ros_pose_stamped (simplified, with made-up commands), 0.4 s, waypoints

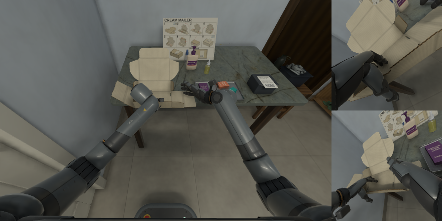R 619 -72 858, -5 93 -35, 97 -4 -26, 28, tips 58 103 74, 33 142 96, 6 153 101, -22 144 97. L 653 103 765, 5 7 -100, -100 -2 -5, 95, tips 18 8 122, 28 -100 125, 6 -106 125, -18 -107 121. Base. Head 0 50. Camera 122 -1 1333, 65 0 -76, 0 -100 0
right_pose: {position: {x: 0.6194, y: -0.0715, z: 0.8584}, orientation: {x: -0.642, y: -0.515, z: -0.330, w: 0.463}}
right_gripper: {position: 0.0279}
right_thumb: {thumb_x: 0.0578, thumb_y: 0.1032, thumb_z: 0.0737}
right_index: {index_x: 0.0333, index_y: 0.1423, index_z: 0.0961}
right_middle: {middle_x: 0.0056, middle_y: 0.1530, middle_z: 0.1014}
right_ring: {ring_x: -0.0219, ring_y: 0.1443, ring_z: 0.0975}
left_pose: {position: {x: 0.6528, y: 0.1028, z: 0.7646}, orientation: {x: -0.714, y: 0.699, z: 0.006, w: 0.044}}
left_gripper: {position: 0.0949}
left_thumb: {thumb_x: 0.0176, thumb_y: 0.0084, thumb_z: 0.1221}
left_index: {index_x: 0.0284, index_y: -0.0998, index_z: 0.1251}
left_middle: {middle_x: 0.0056, middle_y: -0.1062, middle_z: 0.1246}
left_ring: {ring_x: -0.0180, ring_y: -0.1073, ring_z: 0.1209}
base: {forward: 0.0000, left: 0.0000, turn_left: 0.000}
head: {pan: 0.002, tilt: 0.871}

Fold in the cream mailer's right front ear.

right_pose: {position: {x: 0.5633, y: -0.0992, z: 0.8680}, orientation: {x: -0.608, y: -0.571, z: -0.328, w: 0.444}}
right_thumb: {thumb_x: 0.0578, thumb_y: 0.1032, thumb_z: 0.0738}
right_index: {index_x: 0.0334, index_y: 0.1426, index_z: 0.0968}
right_middle: {middle_x: 0.0056, middle_y: 0.1527, middle_z: 0.1009}
right_ring: {ring_x: -0.0214, ring_y: 0.1441, ring_z: 0.0968}
left_pose: {position: {x: 0.6515, y: 0.1053, z: 0.7481}, orientation: {x: -0.714, y: 0.699, z: 0.028, w: 0.023}}
left_gripper: {position: 0.0933}
left_thumb: {thumb_x: 0.0178, thumb_y: 0.0082, thumb_z: 0.1222}
left_index: {index_x: 0.0274, index_y: -0.0937, index_z: 0.1261}
left_middle: {middle_x: 0.0056, middle_y: -0.1081, middle_z: 0.1255}
left_ring: {ring_x: -0.0183, ring_y: -0.1073, ring_z: 0.1208}
head: {pan: 0.002, tilt: 0.869}
